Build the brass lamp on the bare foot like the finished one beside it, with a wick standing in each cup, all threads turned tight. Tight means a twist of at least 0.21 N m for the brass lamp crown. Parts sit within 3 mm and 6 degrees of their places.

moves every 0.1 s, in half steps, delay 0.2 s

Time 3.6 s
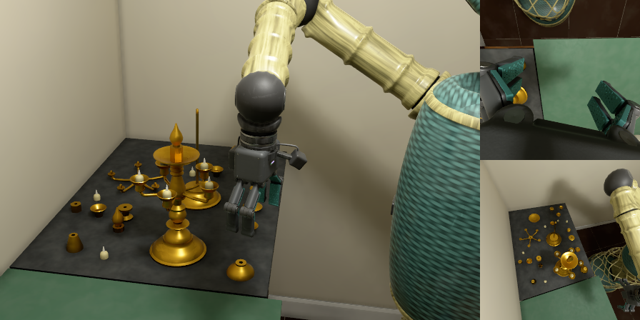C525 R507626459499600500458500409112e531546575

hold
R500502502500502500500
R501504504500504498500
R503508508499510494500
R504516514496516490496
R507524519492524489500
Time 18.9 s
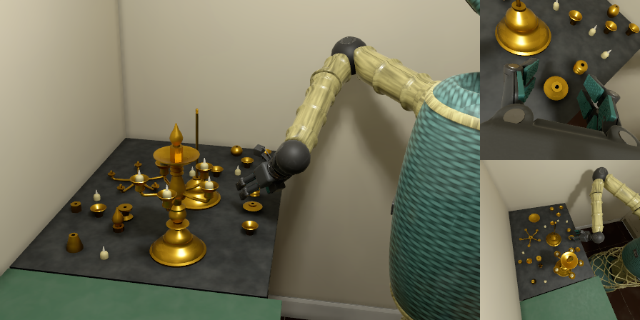C525 R512676583463570561586501551079e583595649

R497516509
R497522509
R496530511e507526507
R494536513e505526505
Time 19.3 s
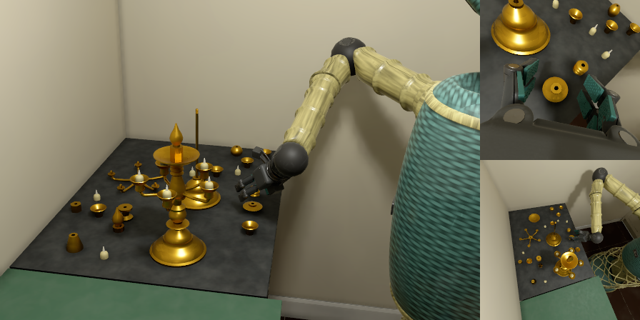C525 R512678585464570562586499551079e583595649

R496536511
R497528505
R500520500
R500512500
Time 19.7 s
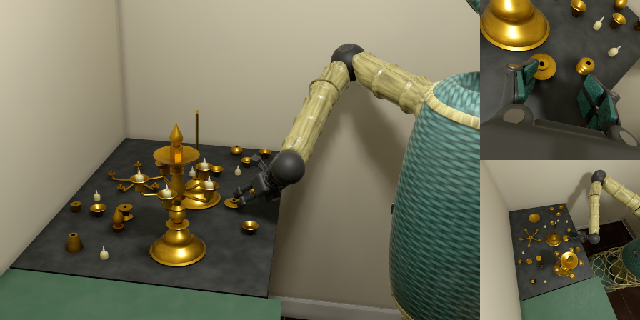C525 R511686588464570562586499551079e583601650

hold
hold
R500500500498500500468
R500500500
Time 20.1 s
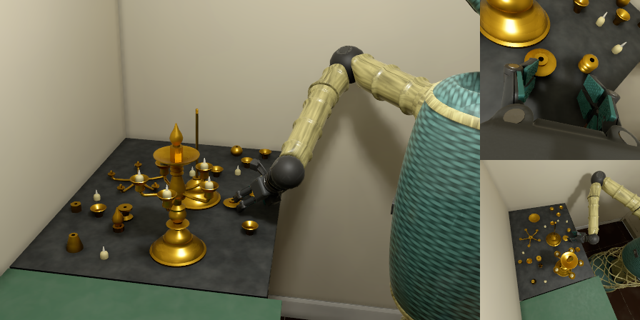C525 R511688588464570562586499551079e583602650

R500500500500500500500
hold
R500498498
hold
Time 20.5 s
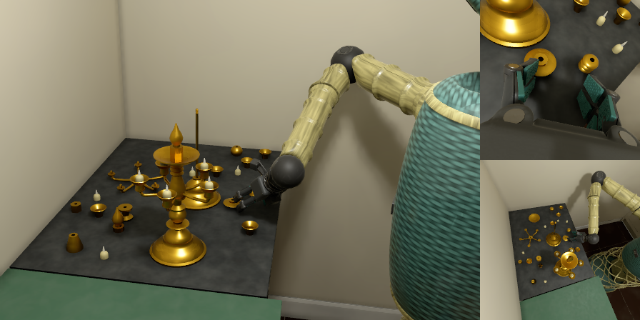C525 R511688588464570562586500551079e584602650

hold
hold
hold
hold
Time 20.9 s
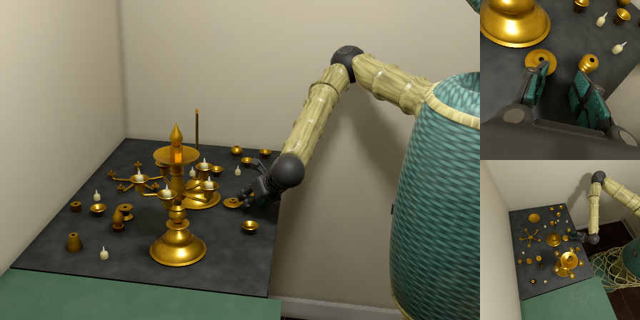C525 R511688588463570561586500551047e584601650

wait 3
R500498500
R498494500500498500504
R494486501500494500500
R490480502502488500511
R482474501502482500500
R476470502500478500508
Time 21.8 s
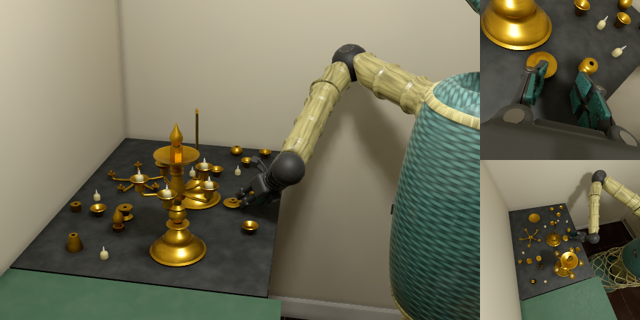C525 R509685588461570560583500555059e585599651

R474470502498476500500
R472472502500474500507
R472476502500476500500
R476480502500480500500
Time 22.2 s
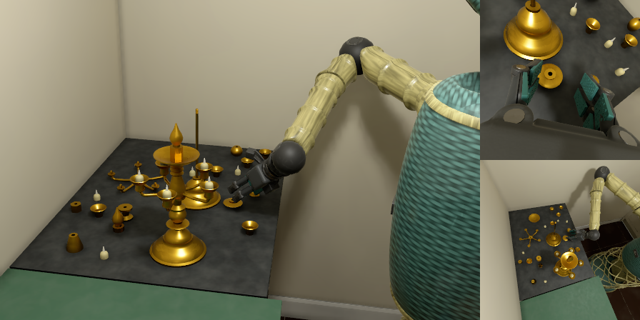C525 R504679588451570552572499569075e591594653

R484486501500484500503
R490492500500490500500
hold
hold
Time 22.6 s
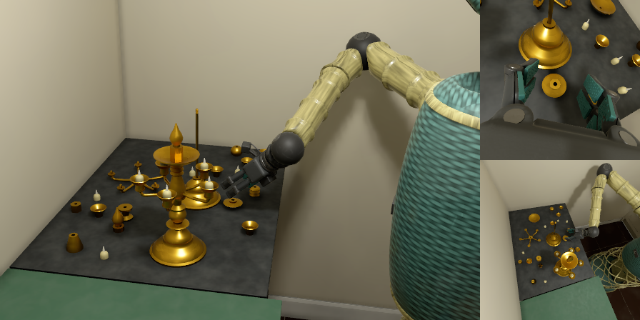C525 R500676589445570546564499577077e595591654

R498500500
hold
hold
R498502500
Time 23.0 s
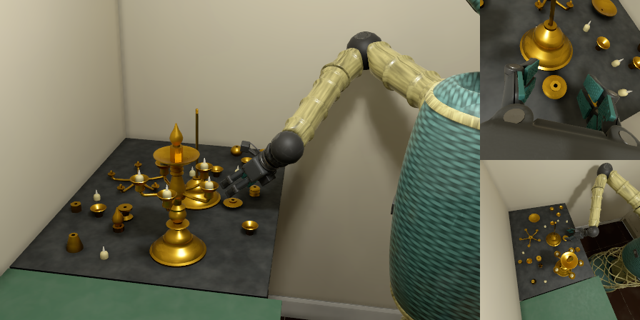C525 R499676589445570546563499577077e595591654

R494506503498500502500
R491514508
R491522509
R489532510
R489538508
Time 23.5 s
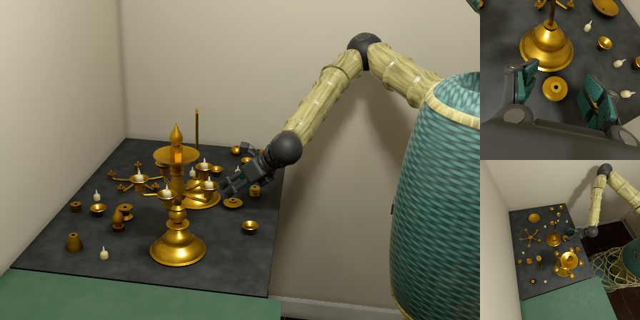C525 R498678590444570545563500577077e595593654

R491536506
R494528503
R498520500
R498512500
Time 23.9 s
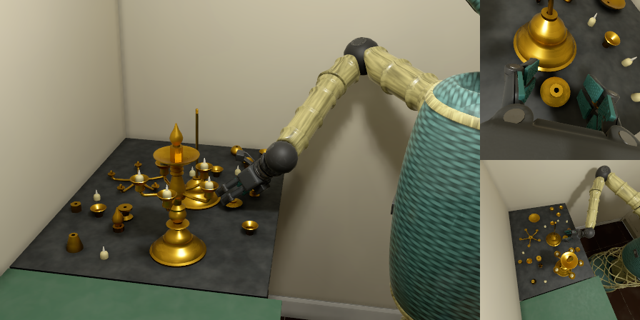C525 R496685592444570545563500577078e594596654

hold
hold
R500500500500500500469
hold
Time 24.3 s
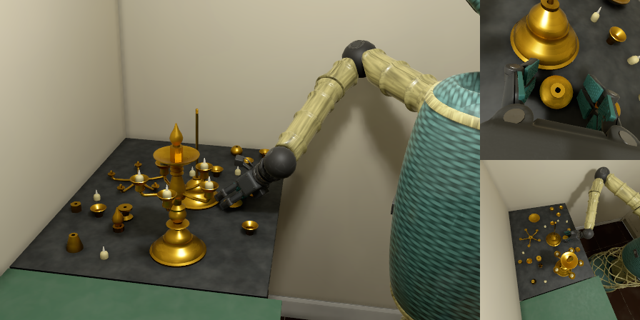C525 R496688592444570545563500577078e593598653

hold
R498502498
hold
hold
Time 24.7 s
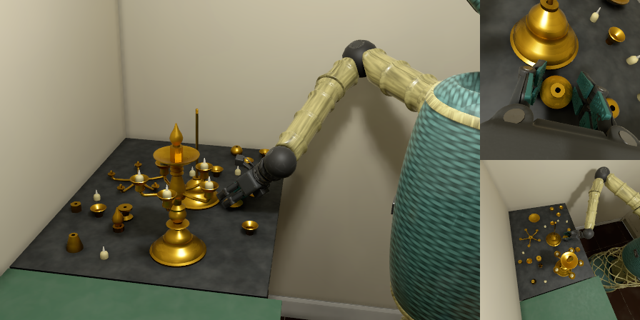C525 R496688592444570546563500577055e593597653

R500496498500498500500
R498490500
R496472501500496500500
R494456501500492500500
R492436501500488500500
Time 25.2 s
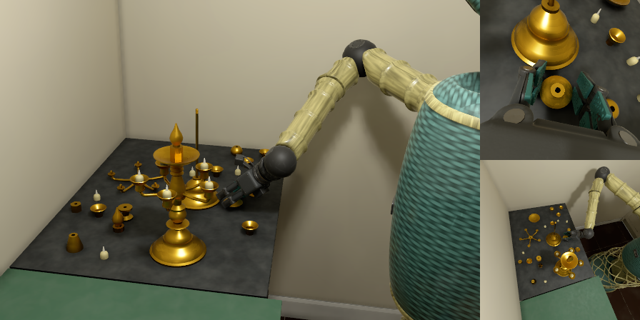C525 R495686592444570545563500578055e594596654

R488420504500484500500
R485402504500478500500e558454509
R481388507500474500500e568452509
R477376510500470500500e572448505
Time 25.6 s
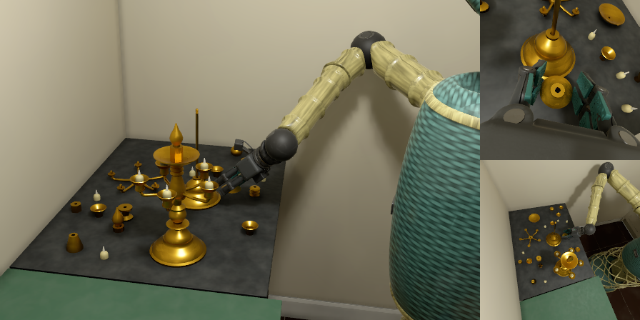C525 R494674593440570540556500583055e600589655

R475372510500468500500e571450503
R473372510498468500500
R471376511498470502500
R474390512500474502500
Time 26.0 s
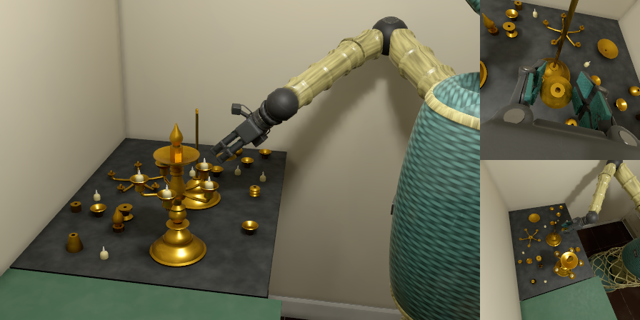C525 R488644595433570524533500594055e618576656

R477402510500478500500
R481420509500482500500
R485438506500486502500
R489458506500490502500
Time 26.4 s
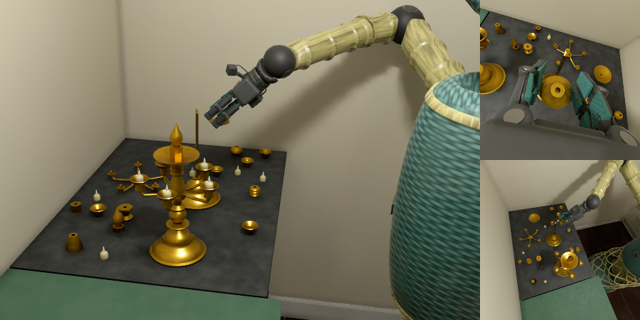C525 R483621597429570510515501599055e625569655

R494474503500494500500
R496486501
hold
hold
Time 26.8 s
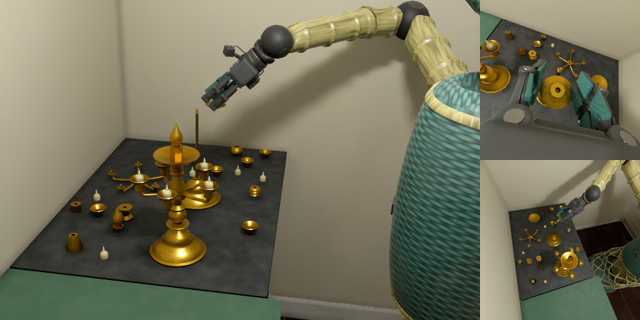C525 R481613599428570505508501600055e627567655

hold
hold
R494500499
R486500500e486504500
R474500500
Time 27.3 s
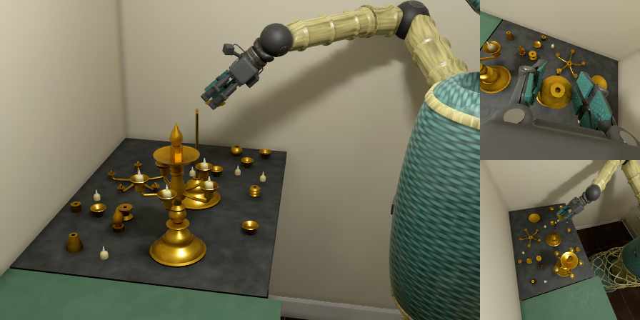C525 R481613599428570506508501600055e626567654

R464502502
R458502503
R458504503
R468506501
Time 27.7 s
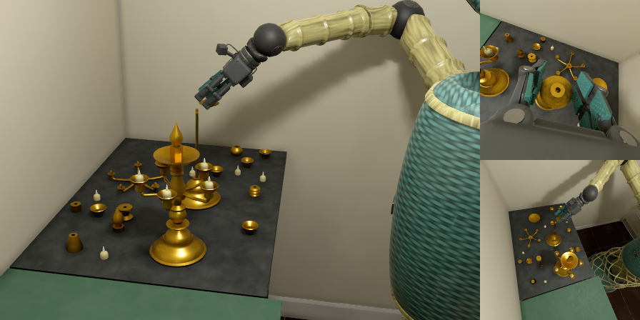C525 R474613599429570506508501600055e619566653

R480508501
R492508501
R498508500
R500508498
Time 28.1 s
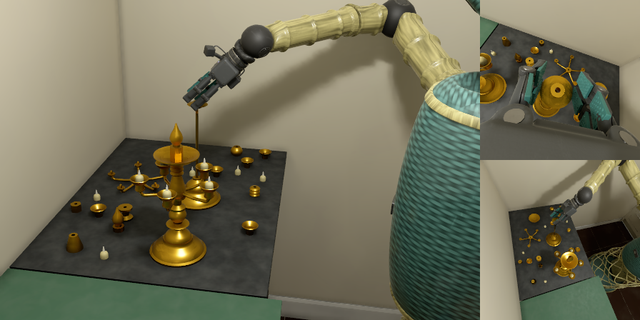C525 R468615600429570506508501600055e615566653

R500510498
R500508498
R500504498
hold
